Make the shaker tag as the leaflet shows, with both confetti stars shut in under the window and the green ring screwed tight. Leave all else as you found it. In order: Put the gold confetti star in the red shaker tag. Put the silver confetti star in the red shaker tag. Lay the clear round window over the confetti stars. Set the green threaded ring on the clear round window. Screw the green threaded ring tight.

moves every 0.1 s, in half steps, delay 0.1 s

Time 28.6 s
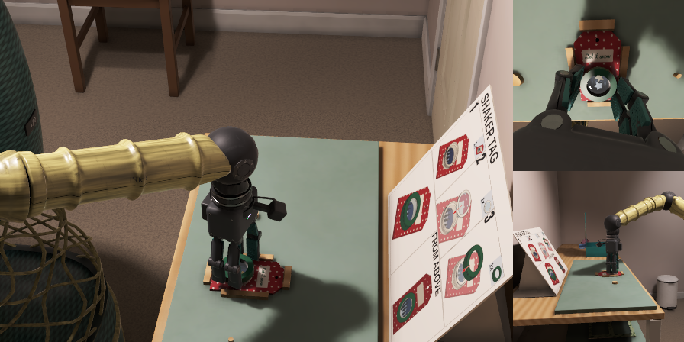C540 R485760496500600499459500409058e382672441

R501500502500500500509
hold
hold
R500500500500484500500
R500500500500456500500
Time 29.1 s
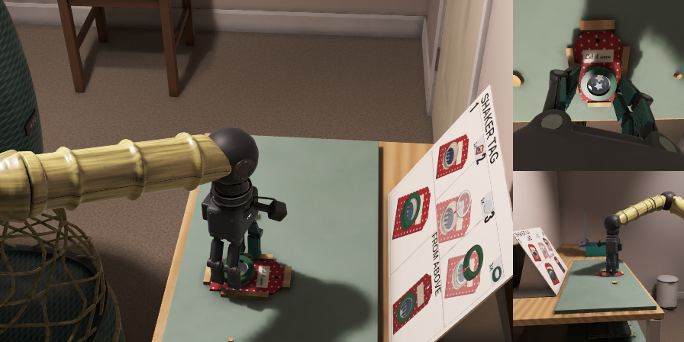C540 R485760497500600499460500408067e382673440

R498502501500438500500e501522488
R498504501500432500500
R501504502500448500500
R501500502500476500500
hold
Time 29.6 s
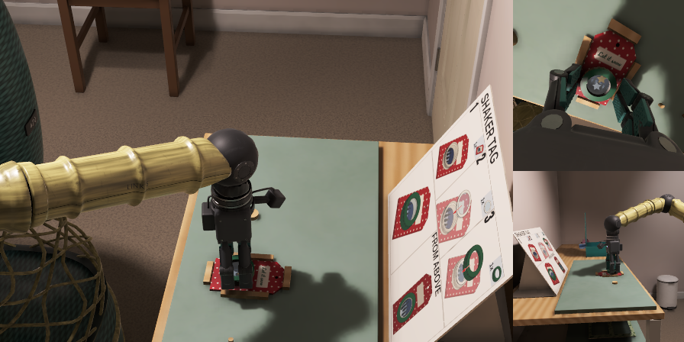C540 R485761497500600500509500400067e382676438

hold
hold
R500500500500500500490
hold
hold
hold
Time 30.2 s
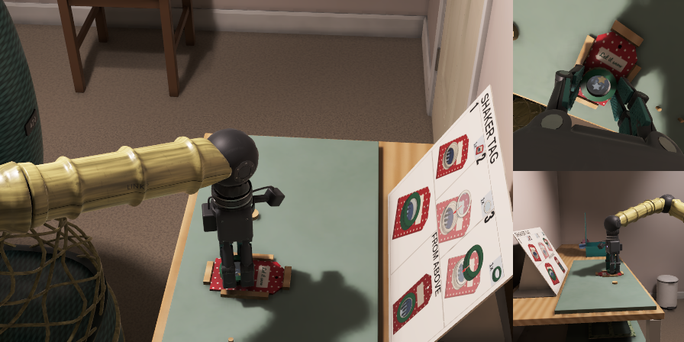C540 R485761496500600500510500401058e382677438

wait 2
R499500503500542500496
R499502503500586500500e501482511
R499502503500598500500
R499502503501600502500
R499502503501600502500e503470519
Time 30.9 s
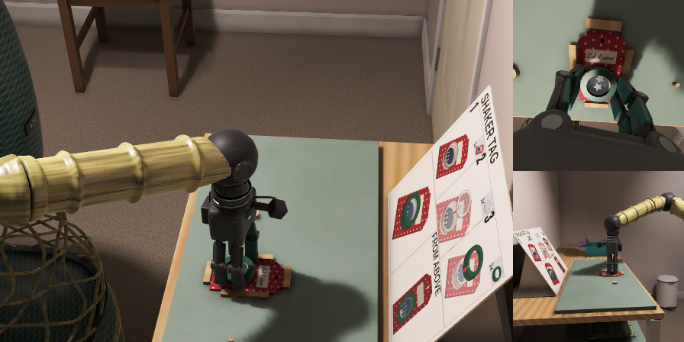C540 R485761496500600500451500413057e382671442

R499502503500600500500
R498502501500600500500e502468521
R499502503500600500500
R499502503498598501500e505464527
R499502503499598503500
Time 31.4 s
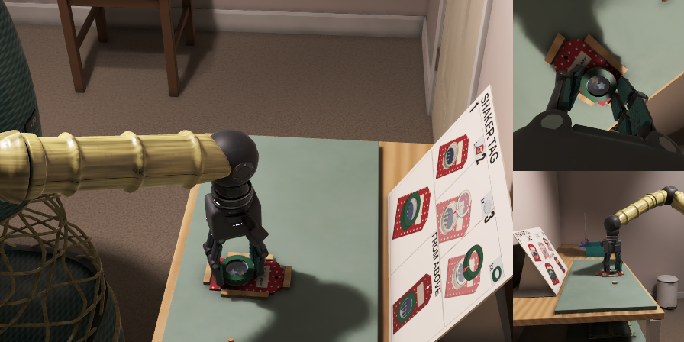C540 R485761496500600500400500490057e382662448

R499502503501600502500
R499502503501600502500e506458537
R499502503499600503500
R499502503499600503500e511454546
R499502503498600501500
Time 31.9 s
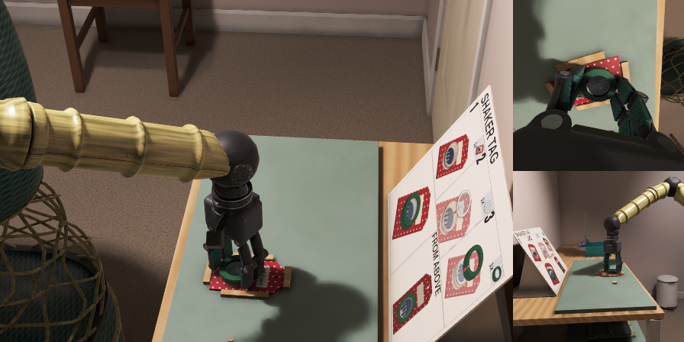C540 R485761496500600500435500576057e384649459

R499502503500600500500e510452553
R499502503501600502500
R499504503501600502500e516454564
R497502504499600503500
R497502504499600503500e520458571
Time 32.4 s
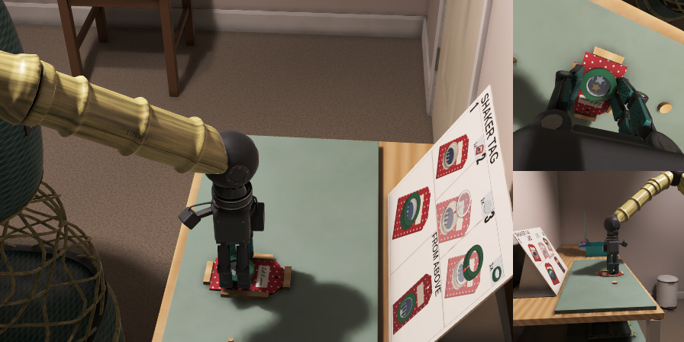C540 R485761496501600500525499597057e387636476

R497502504499600503500
R497502504501592502500
R497502504498558501500
hold
R499502503501502502500
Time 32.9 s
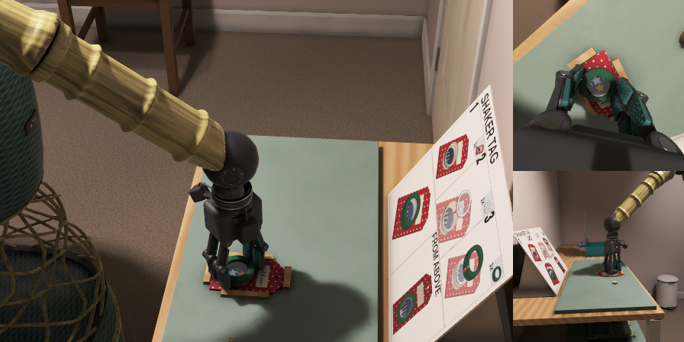C540 R485761496501600500584500554057e391628491

hold
hold
R497502504500498500510
hold
hold
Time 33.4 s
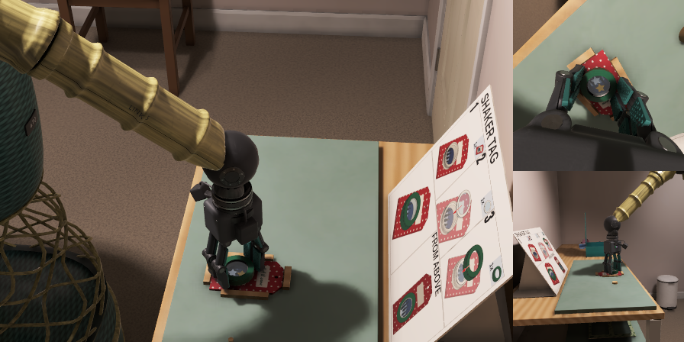C540 R485761496501600500584499554067e391629490

hold
R501500502500492500500
R501500502500458500500e493518461
R500500500500422500500
R501500497500406500500e481540422
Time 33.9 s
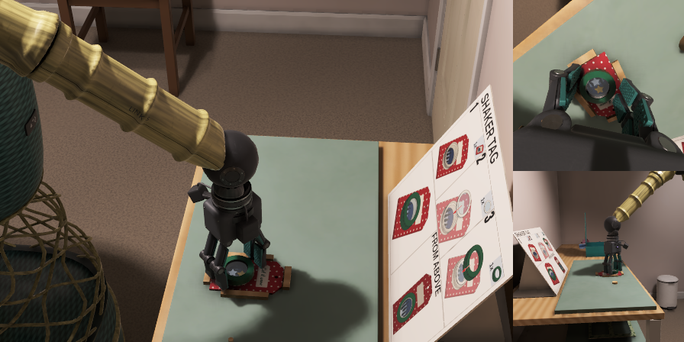C540 R485761497500600500570500572067e389632483

R500498500500402500500
R501498502502402499500
R501500502502402499500e485550433
R500500500499404498500
R500500500499402498500e488548443
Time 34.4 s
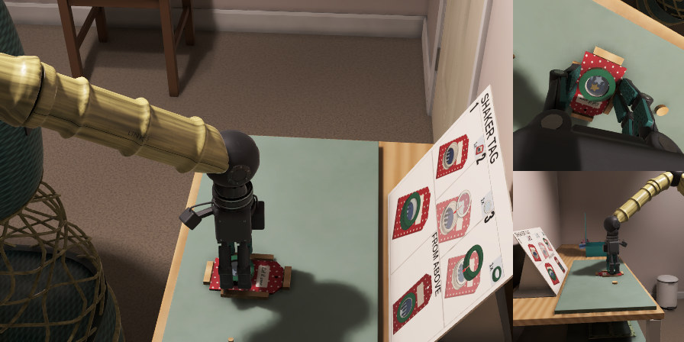C540 R485761496500600500474500597067e385645464

R499498503500402500500
R500500500500404500500e494550451
R502500499500404500500
R500500500502402499500
R498500501502404499500e494544463
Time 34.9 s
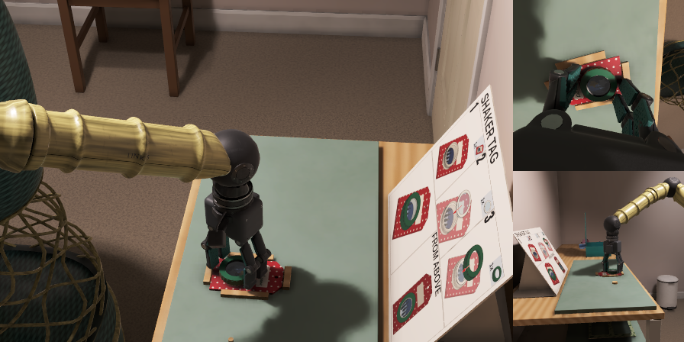C540 R485761496500600500410500544067e383657451

R498500501500404500500
R500500500500404500500e497538472
R501498502499402498500
R501498502499402498500e498538474
R500498500500402500500
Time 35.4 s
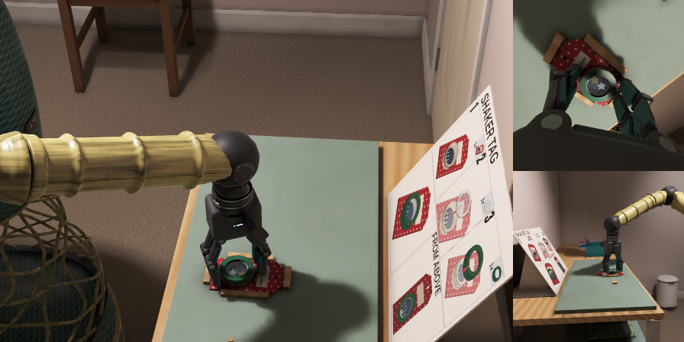C540 R485761497500600499416500446067e382668443

R500502500500404500500
R498500501500410500500e498530483
R499498503500444500500
R500500500500482500500
hold
